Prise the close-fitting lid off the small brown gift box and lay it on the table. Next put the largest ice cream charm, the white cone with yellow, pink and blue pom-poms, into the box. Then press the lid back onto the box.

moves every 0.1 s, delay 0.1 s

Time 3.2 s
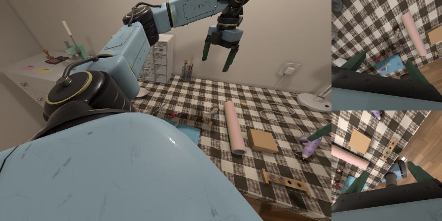C547 R611571272500600500547500412110e607540202 L555554365500600500547500412110e483521360

hold
R502500494 L504503496501499499500
R504500485e506494483 L511507490502496499500
R506500474e509487470 L520512482503493498500
R509500463e511480458 L528517475504491497500
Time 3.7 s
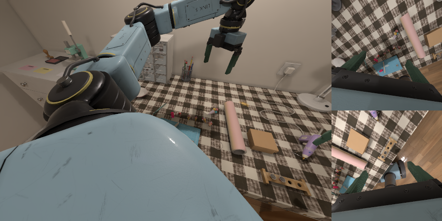C547 R612571268500600500547500412110e608540199 L558557362502600502551501414110e484522359

R511500457e509477451 L533519471505490496500e512504497
R512500452e505484449 L535522469505489496500e528505494
R511498454e501492453 L536520468505488495500
R510501458e499501459 L536522468505488495500e533506490
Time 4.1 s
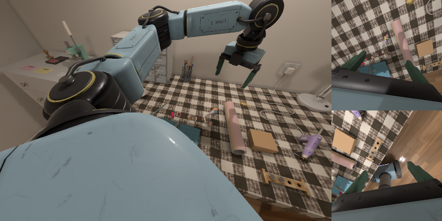C547 R616571248500600500547500412110e612531178 L573565349507599510564503423110e495523358

R508500467 L535521469505488496500e536502487
R506499476 L535520469505489495500e538502484
R503501485 L535524469506489495500
R502500495 L535522470506488495500
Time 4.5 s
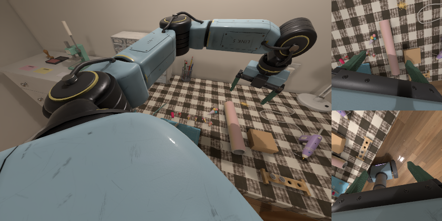C547 R619571235500600500547500412110e611532164 L588575335510598519577504437110e510525352

L534524469505488495500
L532526470505489495500
L530530472505489495500
L529534475506488495500
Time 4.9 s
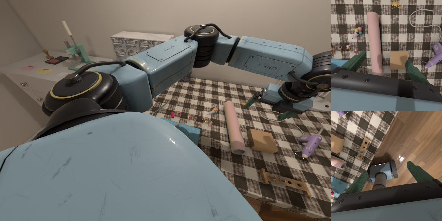C547 R620571235500600500547500412110e611532163 L601585323512595528587504450110e527529341

L525536478505489496500
L520535482505490496500
L515529488504492496500
L510520492503495497500
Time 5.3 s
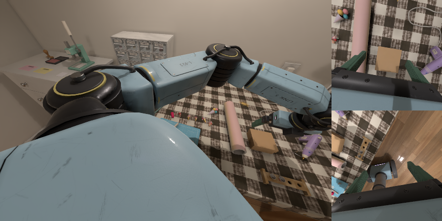C547 R620571235500600500547500412110e611532163 L612600314512592538594502466110e540538327

L505511496501497499500
L501505498500499500500
L500501500
hold
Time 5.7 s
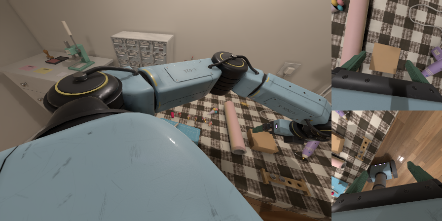C547 R620571235500600500547500412110e611532163 L615606311512591540596500472110e543541322

hold
L500503500
L500508500
L500511500
L500512500
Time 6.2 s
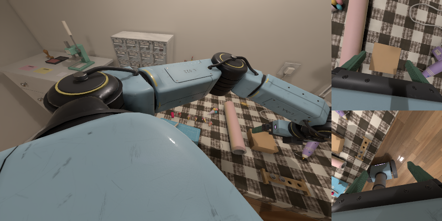C547 R620571235500600500547500412110e611532163 L615607311512591540596500471110e543542322

L499513500
L499513500
L500511500
L500508499
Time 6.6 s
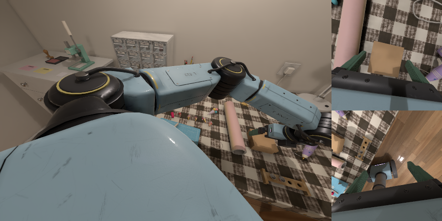C547 R620571235500600500547500412110e611532163 L615612311512591540596500471110e543545321

L500507500
L500506501
L500506500
L500506500
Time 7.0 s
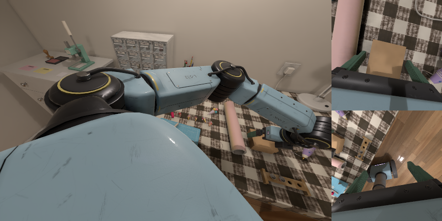C547 R620571235500600500547500412110e611532163 L615616311512591540596500471110e543547320

L500504500
hold
hold
L500500500500500500479
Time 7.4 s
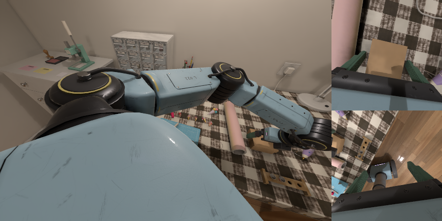C547 R620571235500600500547500412110e611532163 L615618311512591540596500471110e543548320

hold
hold
hold
hold
L500497500
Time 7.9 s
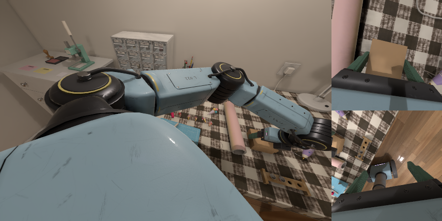C547 R620571235500600500547500412110e611532163 L615618311512591540596500471092e543548320

L500493500
L500492500
L500492500
L500491500
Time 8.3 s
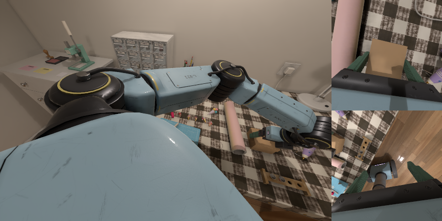C547 R620571235500600500547500412110e611532163 L615616311512591540596500471092e543547320

L500490500
L500490500
L500489500
L500488500
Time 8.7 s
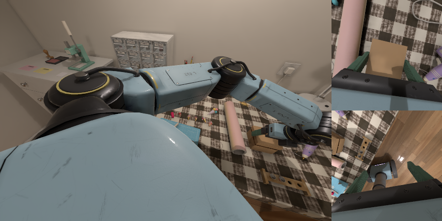C547 R620571235500600500547500412110e611532163 L615611311512591540596500471092e543544321

L500488500
L500490500
L500492500
hold
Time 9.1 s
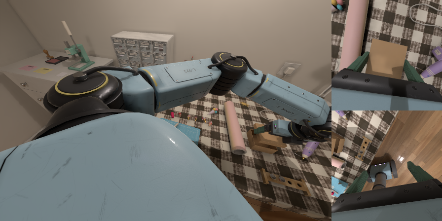C547 R620571235500600500547500412110e611532163 L615606311512591540596500471092e543542322

L500499500
hold
hold
L503499508500502500500
L507498518500503500500
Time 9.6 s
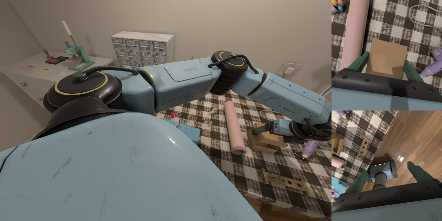C547 R620571235500600500547500412110e611532163 L615606311512591540596500471092e543541322

L510496529500505500500
L513496536500507500500
L515496541500508500500
L515500543500508500500
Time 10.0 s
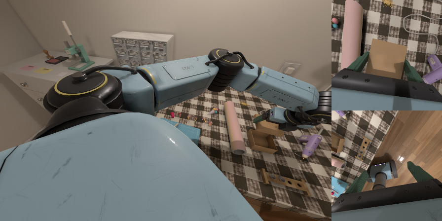C547 R620571235500600500547500412110e611532163 L620604325515591539593500463092e542540325

L513514538500506499500
L510528528500504499500
L506533515
L502532505
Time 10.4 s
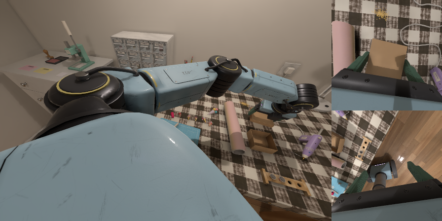C547 R620571235500600500547500412110e611532163 L625610339519591537590500456092e542545324

L500525500501500500500
L500518499
L501512499
L500510500
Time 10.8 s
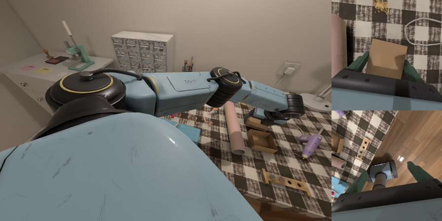C547 R620571235500600500547500412110e611532163 L625622340519591538590500455092e543551319

L500505500
hold
hold
L500500500500500500518
hold
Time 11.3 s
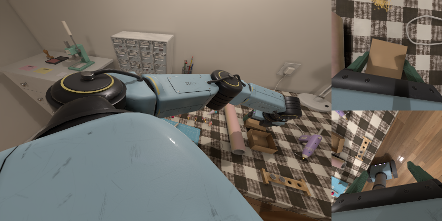C547 R620571235500600500547500412110e611532163 L625624340519591538589500455092e543553318

hold
hold
L500499499
L500491499
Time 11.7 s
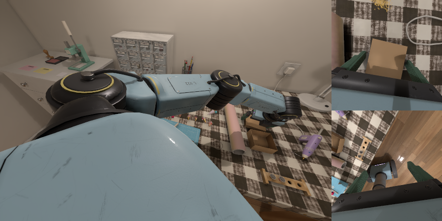C547 R620571235500600500547500412110e611532163 L625624340519591538589500455110e543553318

L500480501500501500500
L497469502499504501500
L492463503497508502500
L479468509497511503500
